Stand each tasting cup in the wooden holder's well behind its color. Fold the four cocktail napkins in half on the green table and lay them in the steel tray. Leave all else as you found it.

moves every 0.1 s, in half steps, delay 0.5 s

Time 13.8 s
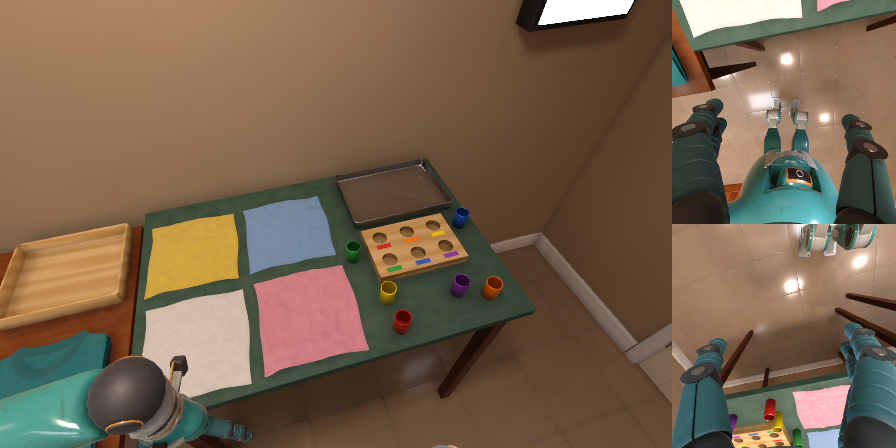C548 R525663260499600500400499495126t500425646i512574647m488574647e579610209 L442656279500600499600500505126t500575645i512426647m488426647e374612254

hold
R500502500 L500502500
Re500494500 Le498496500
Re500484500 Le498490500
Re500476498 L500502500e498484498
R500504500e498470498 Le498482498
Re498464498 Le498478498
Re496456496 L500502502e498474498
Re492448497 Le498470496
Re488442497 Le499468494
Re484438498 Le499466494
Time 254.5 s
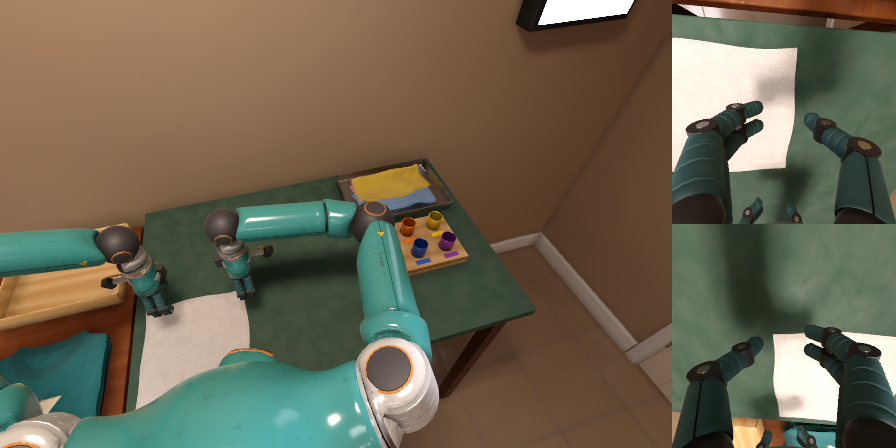C548 R440689369499600509527509404044t500468645i512530647m488530646e516636372 L392687356497600508474492596045t500531645i512469646m488469646e344595311

R499528472494500499500 L499528474494500499500
R502532480494500499500 L502532480494500499500
R504532483494500499500 L502532484494500499500
R505526487496500498500 L503526488
R503518492 L501518492498500500500
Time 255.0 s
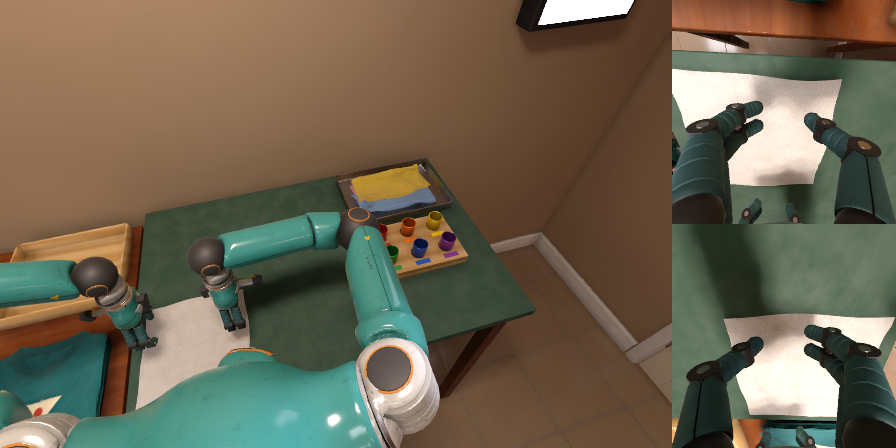C548 R436693351500600503528503404044t500468645i512530647m488530646e508640371 L388692339499600503474497597045t500531645i512469646m488469646e336597300

L502508496498500500500
R500504498498500500500
R500500500
hold
hold
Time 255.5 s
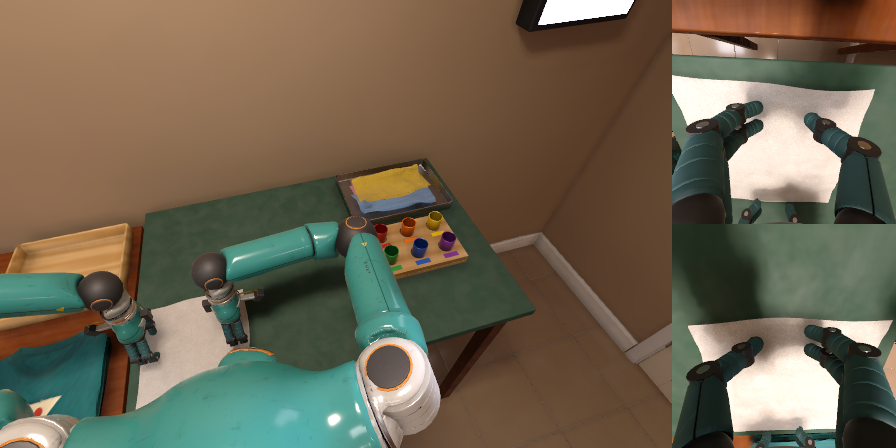C548 R437701347502600499527499404044t500468645i512530647m488530646e508645370 L388699335499600499474501597045t500531645i512469646m488469646e336600302

hold
R496502500 L500506498
R490504501502500500500 L500510498e501498506
R488506501 L500512498e500500504
R488506501502498502500 L498510498e500500502
R494506501 L500508498
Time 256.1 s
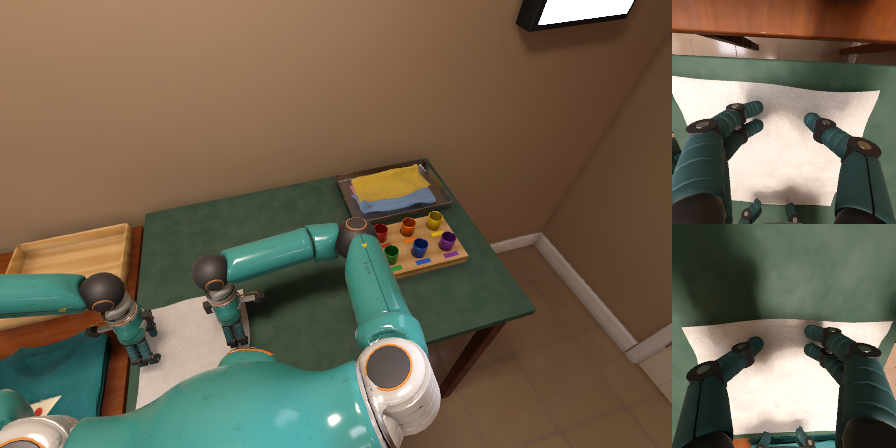C548 R437701346501600498527498404044t500468645i512530647m488530646e508646370 L388699334499600498474502597045t500531645i512469646m488469646e336600302

R498504500 L500504500
R500506500 L500506500500500498500
R500506500 L500506500
L500504500500500500500
L500502500
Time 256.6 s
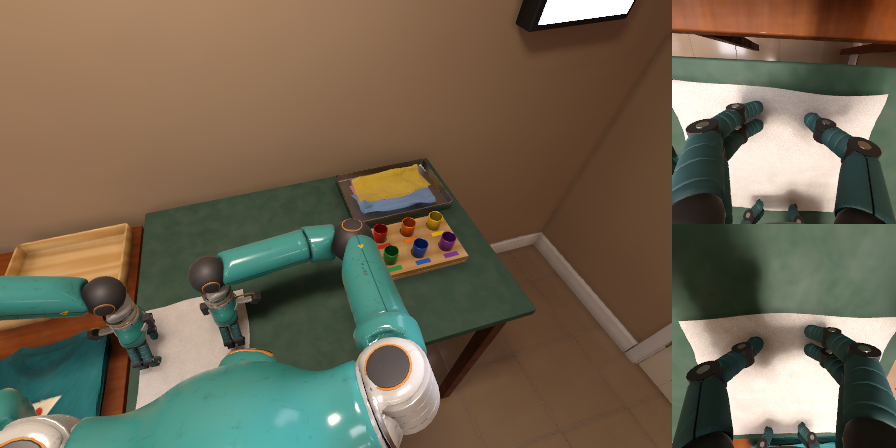C548 R434702347501600500528500404044t500468645i512530647m488530646e506647370 L388702334499600498474502597045t500531645i512469646m488469646e336601303

hold
hold
R498502502t500508500i500492500m500492500 L498502502t500492500i500508500m500508500
R498502504t500511500i500488500m500488500 L498502504t500489500i500512500m500512500
R499500508t500512500m500488500 L499502506t500489500i500512500m500512500
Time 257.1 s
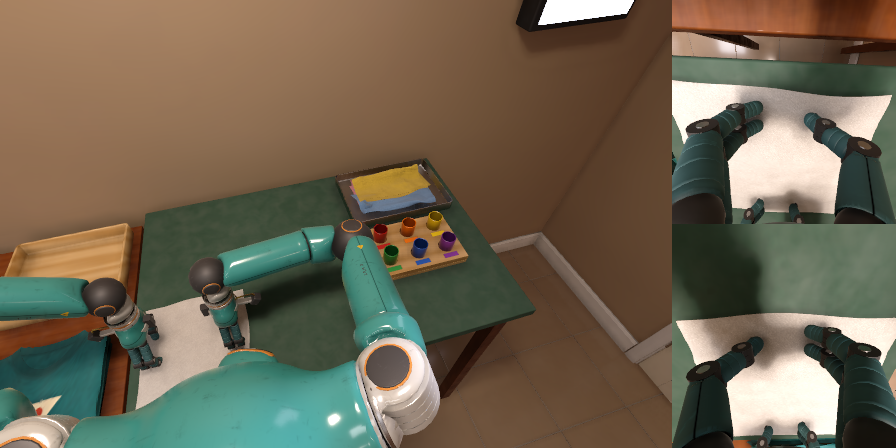C548 R434703347501600500528500404044t500468645i512530647m488530646e506647370 L388703334500600498474502597045t500531645i512469646m488469646e336601304

R497502510t500502500i500496499m500498500 L497502510t500499500i500503500m500501500
R497502510t500506499i500494499m500496499 L497502512t500496499i500507498m500503499
R497502508t500507498i500493498m500495498 L497502510t500499500i500503499m500501500
R497500508 L497502508t500496499i500505499m500504499
R497500506 L497500506t500495499i500504499m500505499
R499500506i500497500m500498500 L497500508
